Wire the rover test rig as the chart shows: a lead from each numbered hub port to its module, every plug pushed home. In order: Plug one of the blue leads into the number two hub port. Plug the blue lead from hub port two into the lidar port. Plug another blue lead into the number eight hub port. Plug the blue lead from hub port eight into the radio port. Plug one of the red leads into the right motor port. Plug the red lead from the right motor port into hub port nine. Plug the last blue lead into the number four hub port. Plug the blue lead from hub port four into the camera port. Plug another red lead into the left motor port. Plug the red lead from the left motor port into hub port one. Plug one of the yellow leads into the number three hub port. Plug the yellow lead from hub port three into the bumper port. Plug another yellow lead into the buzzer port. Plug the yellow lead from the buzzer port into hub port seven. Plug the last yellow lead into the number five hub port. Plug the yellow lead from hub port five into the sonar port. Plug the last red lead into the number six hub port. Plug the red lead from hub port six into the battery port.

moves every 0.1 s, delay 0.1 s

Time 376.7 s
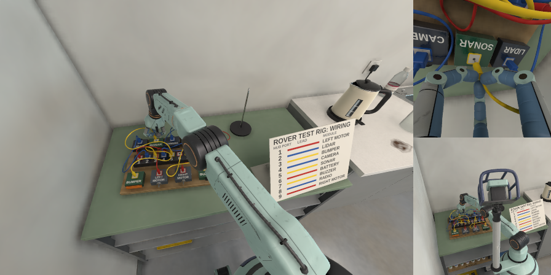C547 R429649394467594511407466513005t500485638i508501632m492500633e499585316

R500505500
R500505500
R500506500
R500506500
hold
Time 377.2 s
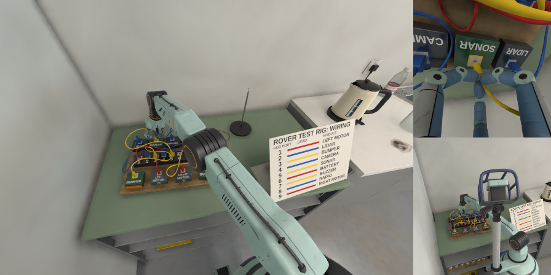C547 R429652394467594511407466513005t500485638i508501632m492500633e499586317

R500504500
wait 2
R500506500
R500508500
R500508500500500499500
R500509500
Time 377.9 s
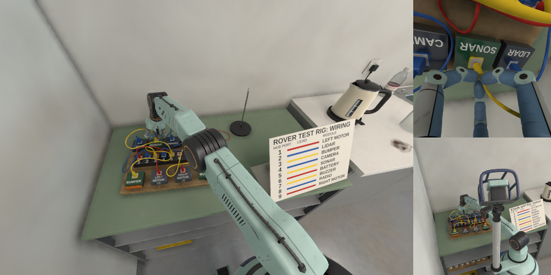C547 R429653395467594511407466513005t500485638i508501632m492500633e499587317

R499510500
R499512500499500499500t500502499
R500513500t500502498
R500514500
R500512500499500499500
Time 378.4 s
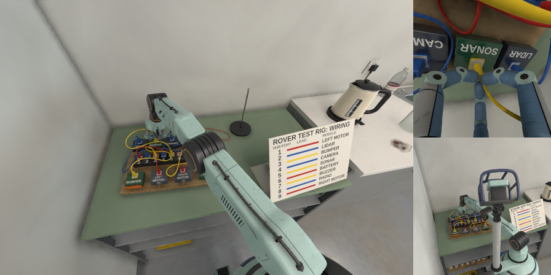C547 R429655395468594511407467513005t500486637i508502631m491501632e498590317

Rt500503498i495498498m505499498
Rt500504498
hold
R499508500
Rt500501501
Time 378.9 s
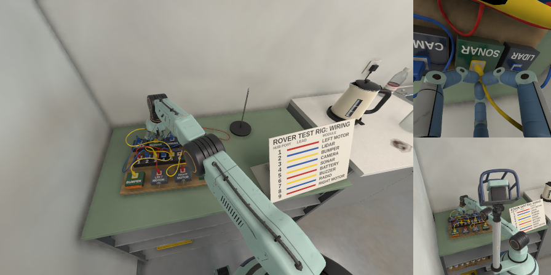C547 R429656395469594510406467513005t500486636i509503632m491501632e498592317

Rt500502500i496498498
R499507500t500498497i505505501m495507501
R499502500t500491496i512510501m488511501
R499497500t500490495i513511501m486513500
R499494500t500493499i509507501m491508500
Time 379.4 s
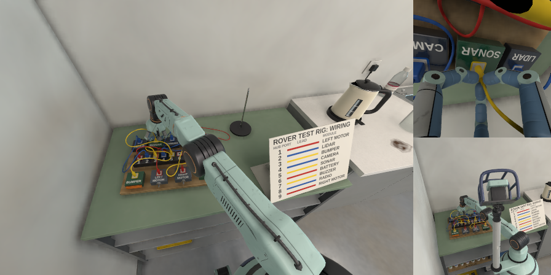C547 R429656394469595510406468514019t500482633i515508632m485508633e499592317

R500496500t500499500i502501500m498502500
R500497500m501498500
R500496500i498498500m502498500
R502490499
R504482499
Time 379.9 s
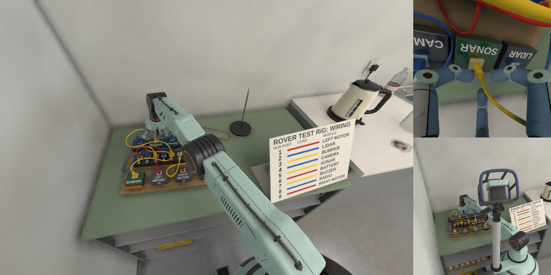C547 R429653394469595510406468514028t500478632i519511632m481511632e499589317

R508472499
R511470498
R508479498
hold
hold
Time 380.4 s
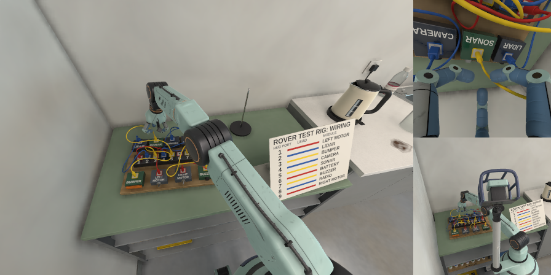C547 R433641394469594510406467514028t500478632i519511633m481511632e501576316

hold
hold
hold
hold
hold
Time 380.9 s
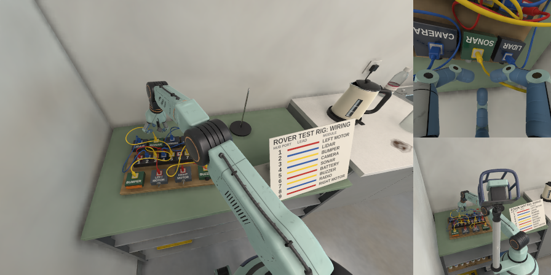C547 R433641394469594510406468514028t500478632i519511633m481511632e501577316

hold
hold
R517483513
R532467523499502500500t500501499i497498498m503498499
R532466515494513502500t500503500i498499500m502498500
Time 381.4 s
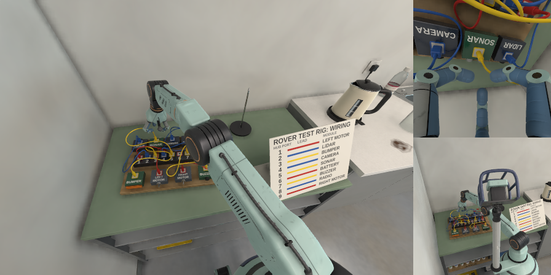C547 R438636398469595510406468514028t500478632i519511633m481511632e505579319

R525474500488524503500t500502499i496498498m503498498
R521475493486528504500t500502501i499500501m501500501
R521477492485528504500t500501499i497498498m504498498
R522477494485528504500t500499501i501500501m499501501
R522478494485529504500t500500501m499500501
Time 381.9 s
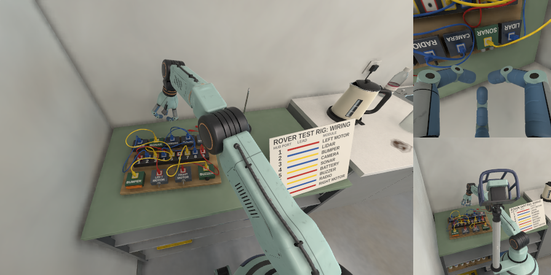C547 R449623398466594504422470555021t500481632i516509632m484509632e511567319

R521482496486529503500t500500501
R521487498486528503500
R520493501486529504500
R519499505487529504500
R519505508487529504500
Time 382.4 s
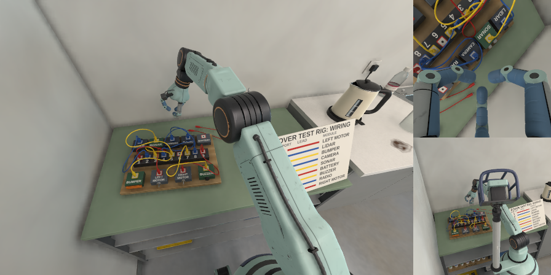C547 R461614396460592499467487594022t500481633i516509632m483509633e520556317

R518510510487529504500
R517514512487529505500
R517517514488530505500
R516519515488529504500
R516520515488529504500
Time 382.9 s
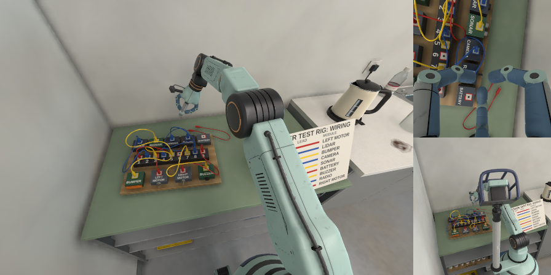C547 R471620402452588501523511597022t500481633i516509632m483509633e527555319

R516522516488529504500
R516524517488529505500
R516526518488530505500
R516527518488530505500
R516527517488529505500
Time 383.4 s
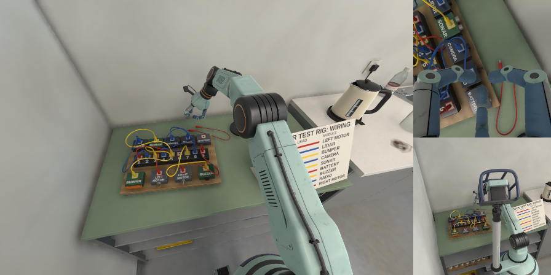C547 R479632412447585508568536564022t500481633i516509632m483509633e532561324

R516527517489529505500
R515528518489530505500
R515528517489530505500
R514527516489530506500
R514527515489530506500
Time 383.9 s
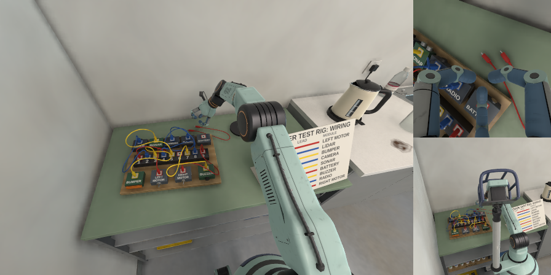C547 R488648422447582519585553509022t500481633i516509632m483509633e536570328

R515527515489529506500
R514525514490528507500
R509516508494518504500
R503505502
hold
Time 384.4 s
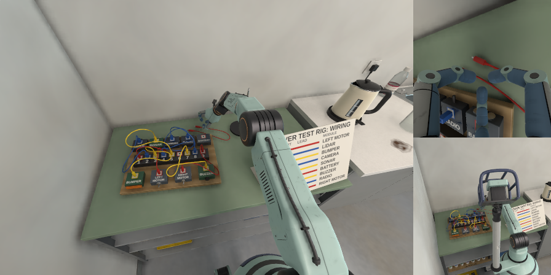C547 R495661429450581529570558458022t500481633i516509632m483509633e538578331

R499500500
R499502501
R494509504
R488516509501499501500
R486520511
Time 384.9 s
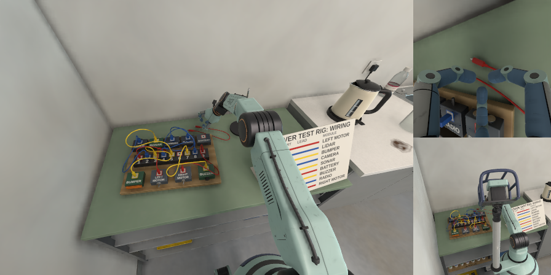C547 R494662430450581529570558459022t500481633i516509632m483509633e538580331

R487519510
R491517507
R496514503
R498510501
R499507501
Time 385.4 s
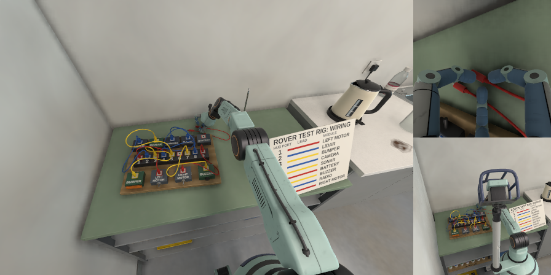C547 R489672434449581529570559460022t500481633i516509632m483509633e535598333

R499505501500499500500
R499504501
Rm501502501
hold
Rt500505500i496498501m505500501
R499505501i496498500m505499500
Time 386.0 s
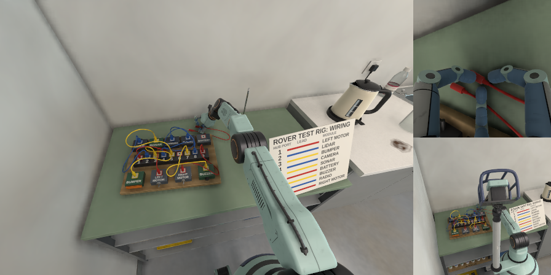C547 R488673434449581529570559460022t500481633i517509632m483508632e535602333

Rt500505500i496498500
R500504501t500504500i495498500m505499500
R500503501t500504500i495498500m505499500
Rt500499500m505499500
R500503501i495497500m503500500
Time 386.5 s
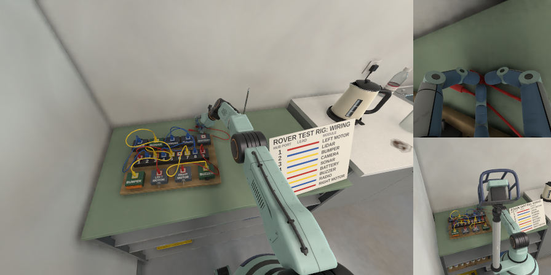C547 R488673434449581529570559460010t500487633i510506633m487505633e535602333

Rt500502499i497499498m504500498
Rt500505497i495497496m506499496
Rm506499496
R500502501t500504498i496498496
R500498501t500503499i495497496m506499497
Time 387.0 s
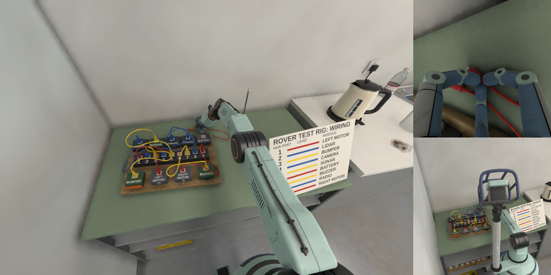C547 R488673434449581529570559460006t500489631i508505633m489504632e535602333

R500494501t500503499i494497495m507498496
R500489501t500503499m508498496
R500484500t500504499i492496494m508497495
R500475499
R500468500m508498495
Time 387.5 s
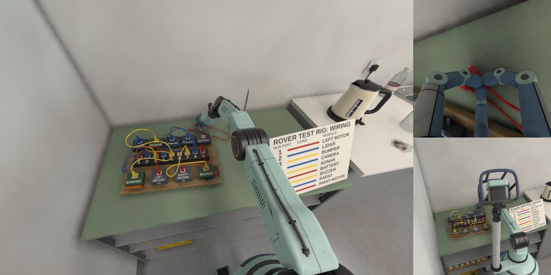C547 R488669434449581529570559460003t500492630i508503632m490504632e535597333

R500478500m508497495
hold
hold
R500500500t500503499i492497495
Rt500492507
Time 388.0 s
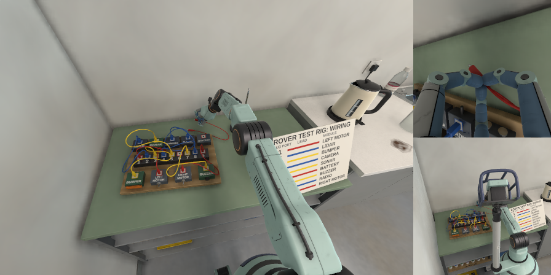C547 R488660434449581529570559460002t500493630i508504632m490504632e535590332

Rt500488508
hold
Rt500489506
Rt500491504
Rt500492502m508499496
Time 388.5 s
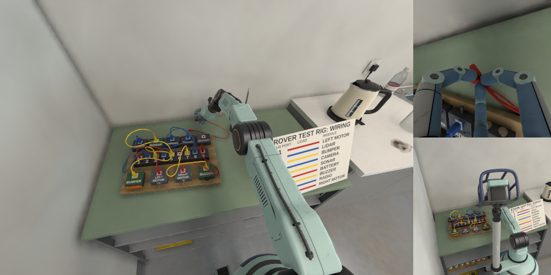C547 R488660434449581529570559460009t500480639i508502632m491502632e535590332

Rt500493501
Rt500494500i492499495
hold
hold
hold
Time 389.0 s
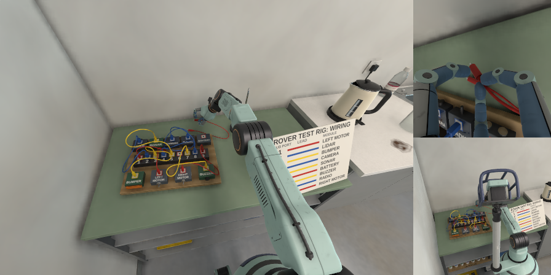C547 R488660434449581529570559460016t500470640i508502632m491502632e535590332

Rt500495499
Rt500511497
Rt500510498
hold
Rt500509498
Rt500508498
hold
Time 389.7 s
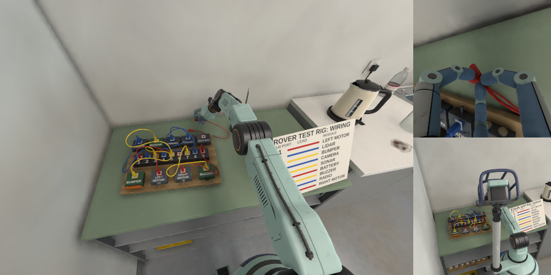C547 R488660434449581529570559460008t500482637i508502632m491502632e535590332

Rt500504499
hold
hold
R507473496502496497500
R513447493504492494500
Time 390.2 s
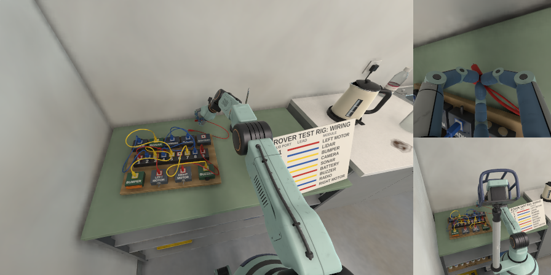C547 R488660434449581529570559460006t500486637i508502632m491502632e535590332

R515436490504491493500
R515440489504491492500
R513439489505491492500
R511438489506491493500
R507436490508491493500
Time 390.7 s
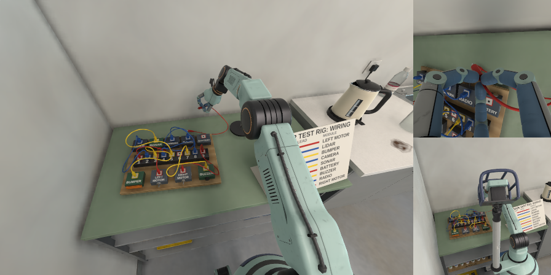C547 R496625429455584529583551480005t500486637i508502632m491502632e539559324

R503436491509492494500
R496436493510493494500
R492437496510493495500
R489437497511494495500
R488439496512494495500
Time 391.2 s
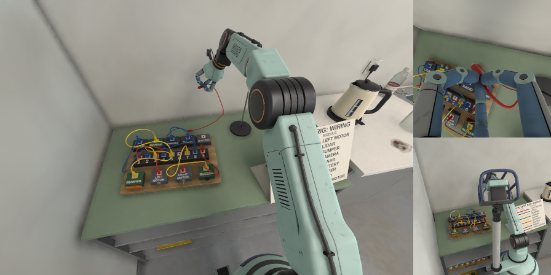C547 R496590425459583539590544501005t500486637i508502632m491502632e537545315

R489438494513494495500
R492437492513494495500
R500438488512495494500
R510443484510497492500
R527458477505499490500
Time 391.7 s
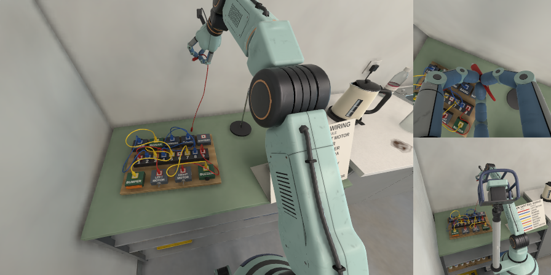C547 R493555421463576554593531520005t500486636i508502632m491502632e536534306

R542474472500501489500
R552485469497502488500
R554495468494503488500
R554505468493503488500
R550516471492502487500
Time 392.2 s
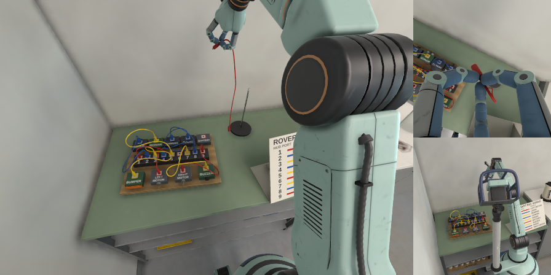C547 R518545405481583553598511517005t500486637i508502632m491502632e544520289

R540533476491501486500
R525549484490500487500
R509559490490498488500
R497562493490496488500
R484558490491495489500
